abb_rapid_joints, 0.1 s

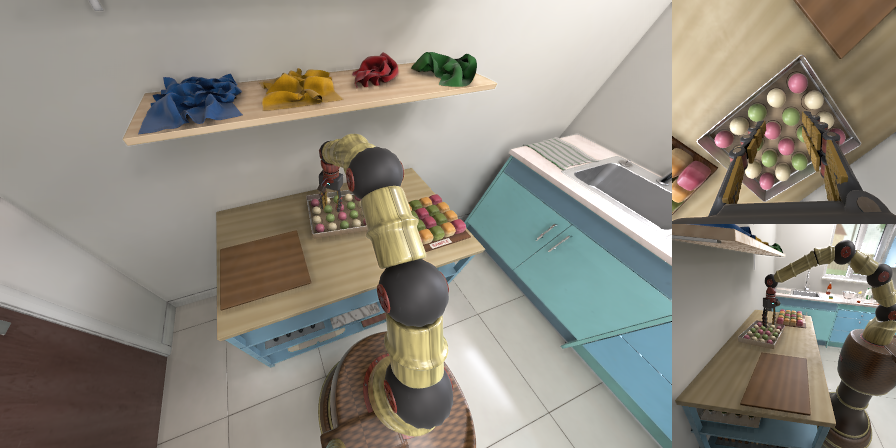R joints 2 35 22 65 0 58 39, 750 -24 998, 0 0 -100, 66 75 0, 59. Torso joints 256. Base. Camera 54 169 1742, 61 -19 -77, -29 -96 0
MoveAbsJ [2.1,34.6,22.0,64.7,0.2,58.1,39.0], vmax, fine, tool0;
g_MoveTo 59.3;
Set_torso [255.6];
Set_base [0.0,0.0,0.0];

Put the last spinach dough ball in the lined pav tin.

MoveAbsJ [2.1,31.6,22.0,66.9,0.3,59.5,38.9], vmax, fine, tool0;
g_MoveTo 99.2;
